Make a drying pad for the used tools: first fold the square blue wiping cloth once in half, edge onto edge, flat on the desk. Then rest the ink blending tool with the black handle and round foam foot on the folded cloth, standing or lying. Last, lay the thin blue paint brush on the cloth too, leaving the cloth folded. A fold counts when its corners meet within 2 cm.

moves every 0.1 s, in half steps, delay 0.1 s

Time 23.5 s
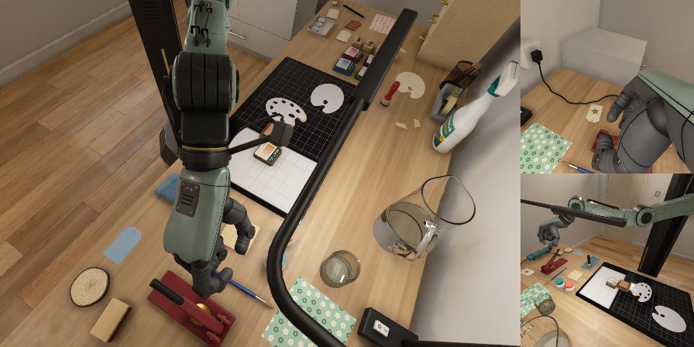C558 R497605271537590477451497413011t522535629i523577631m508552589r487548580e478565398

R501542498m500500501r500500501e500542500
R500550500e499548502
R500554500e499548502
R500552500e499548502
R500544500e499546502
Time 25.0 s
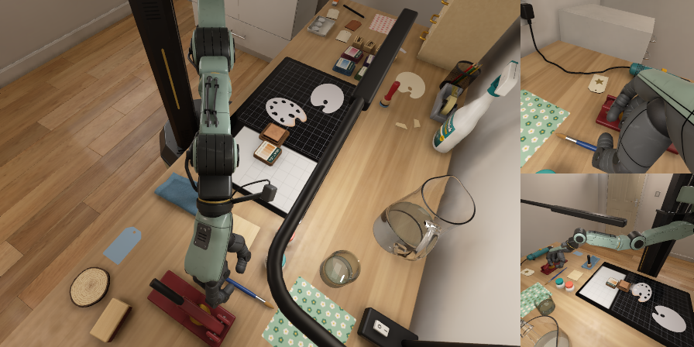C558 R497643271537590477451497413010t522536629i524577630m508552590r487548580e478603398

R500538500e500544500
R500528500e500540500
R500516500
hold
hold
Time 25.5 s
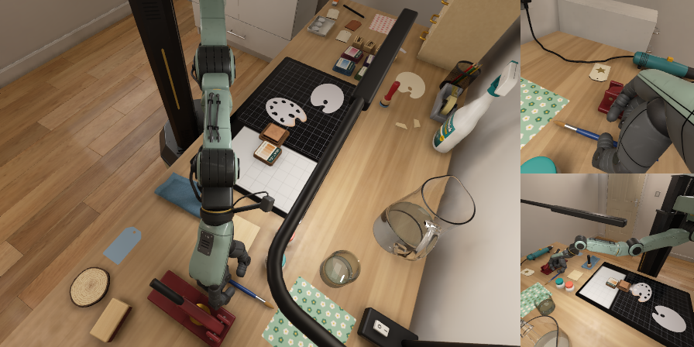C558 R497652271537590477451498413010t522536629i524577630m508552590r487548580e478613398

R499502502
hold
hold
R499514502
R499528502
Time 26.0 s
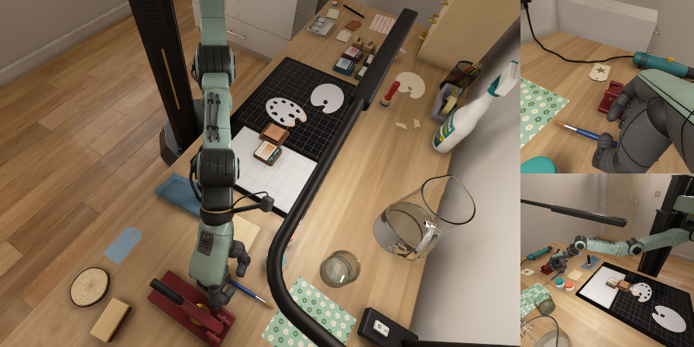C558 R497652271537590477451497413010t522536629i524577630m508552590r487548580e478613398

R499536502
R500536500
R500528500
R500516500
R499508502
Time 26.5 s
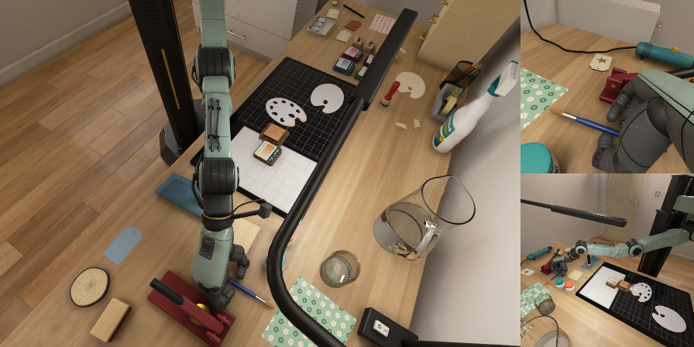C558 R496661272537590477451497413010t522536629i524577630m508552590r487548580e478615399

hold
hold
Rt499501500i500498500
Rt499505500i500495500
hold
Ri501495500
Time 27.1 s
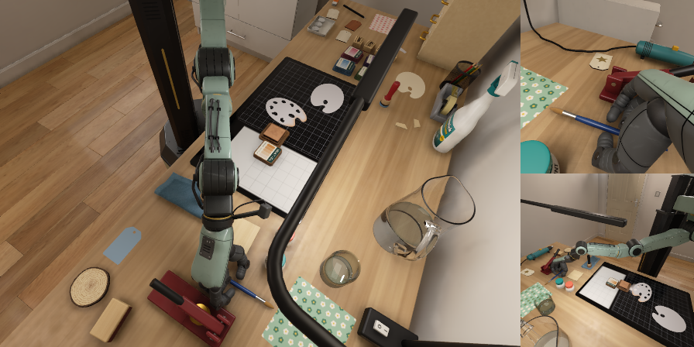C558 R496661272537590477451497413007t523537628i524575631m508552590r487548580e478615399

Ri501495500
Ri501495500
Rt499501501i500495500
Rt499503501i500495500
Rt499504501i500495500
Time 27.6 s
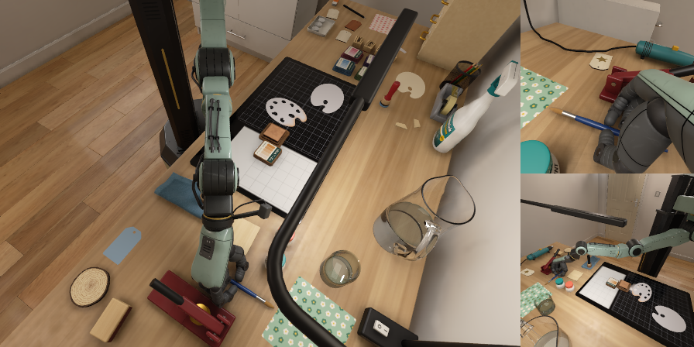C558 R496661272537590477451497413000t523541628i525568631m508552590r487548580e478615399

R500506500t500504500
Rt500501499i500498498m500500499r500500499
Rt500503498i501497497m500500497r500500497
R500504500m500500496r500500496
R500496500i501496498m500500496r500500496
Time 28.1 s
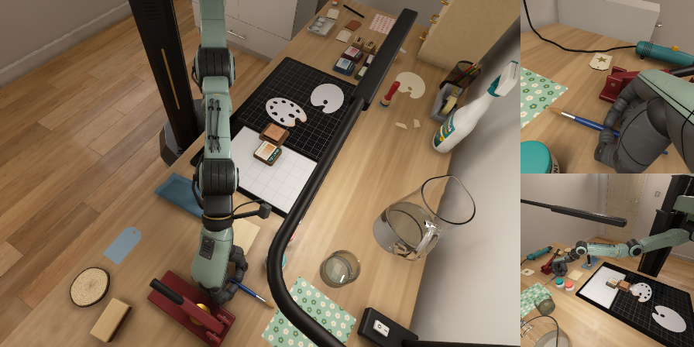C558 R496661272537590476451497413000t523543628i525565631m508552588r487548579e478615399

R500484500m500500496r500500497
R500468500i500497499m500500496r500500497
R502458501t500502499i500498499m500500496r500501497
R502462501
R500474500m500501500
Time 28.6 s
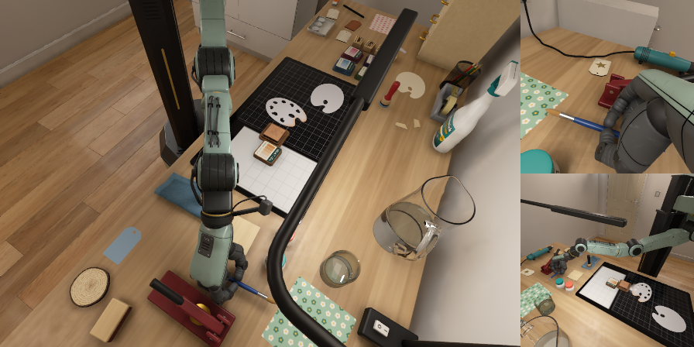C558 R496655272537590477451497413000t522543628i525565631m508553582r487549573e478614399

R500486500m500500501
hold
hold
hold
R481500515500502500500
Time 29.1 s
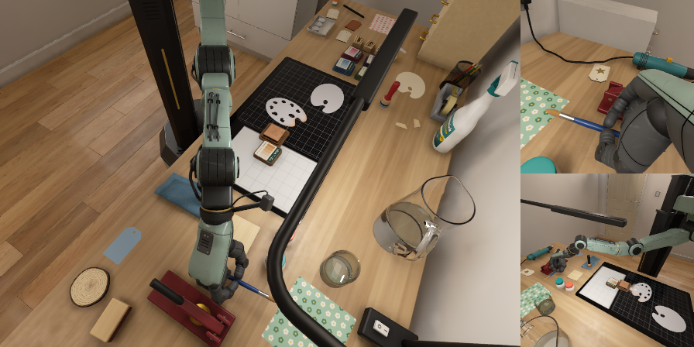C558 R496652272537590477451497413000t522543628i525565631m508553582r487549572e478613398

R461498531500504500500
R446496544
R438494551503504500500
R432496556504504501500r500500501
R422496561503504502500t501503499i501497498
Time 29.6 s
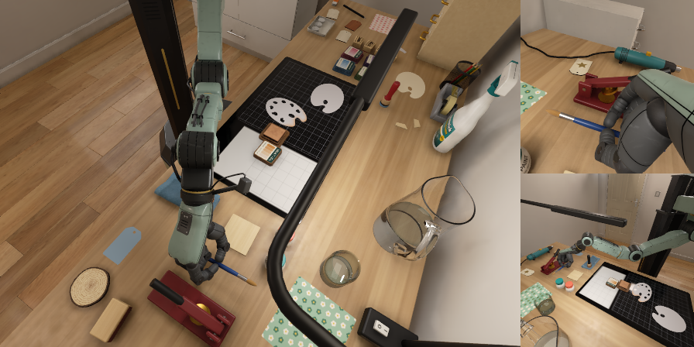C558 R484651282536590476448498415000t522543628i525565631m508553582r487549572e473628404

R417496565504504501500m500500499r500501499
R415494568504506501500t501504499i501496498m500501498r500501498
R419494572504506501500m500501497r500501498
R426498577504504501500r500500498
R447502585504502501500i500496498
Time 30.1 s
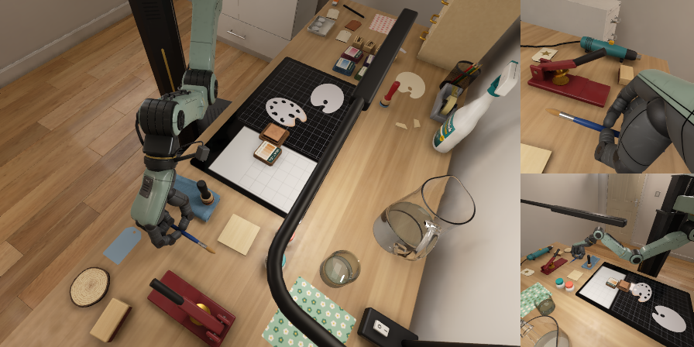C558 R461649300533591476443499418000t523543629i525565631m508553579r487551571e463644413

R478510594504502501500
R506522590
R522532576502500501500
R523536548
R513534520
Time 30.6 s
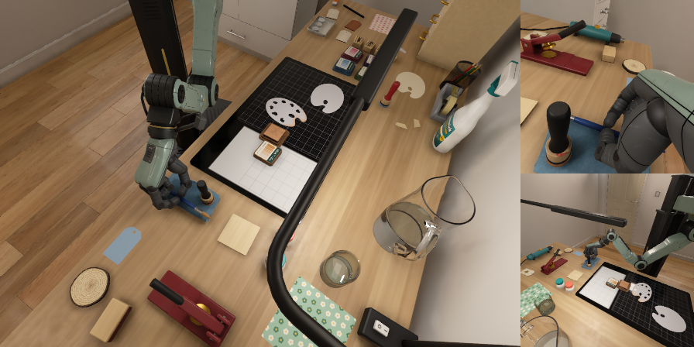C558 R459655322532592476442499419000t523543629i525565631m508553578r487550570e461659427

R502524504t501503498i501497498
Rt500502499i501497499m500500501r500500501
Rm500499502r500500502
Ri500497499
Rm500500502r500500502
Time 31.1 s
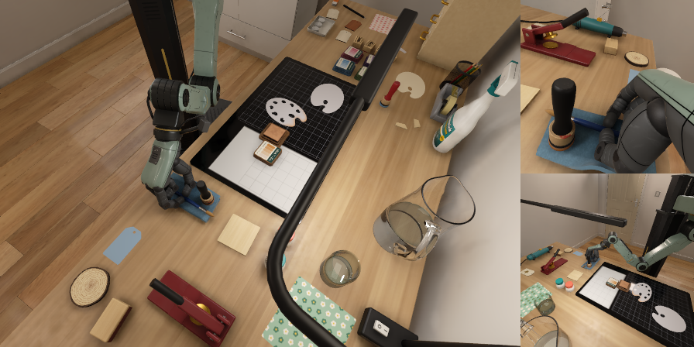C558 R460659324532592477442500418000t523543629i525564631m508553580r487550571e462662430

Rt500501500i500499499m500500502r500499502
R500498500t500494502i499508500m500499504r500499504
Rt500488500i498517499m500500506r500499506
R500498500t500485500i498517500m500500506r500499506
R500484500i498513500m500501505
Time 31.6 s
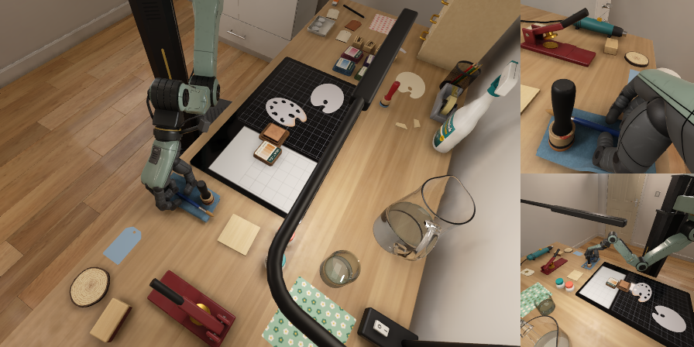C558 R460658323532592477442500418011t522534629i524576630m508552586r487549577e462662430

R499460502m500500503
R491434498
R481414495
R473402492
R469402491
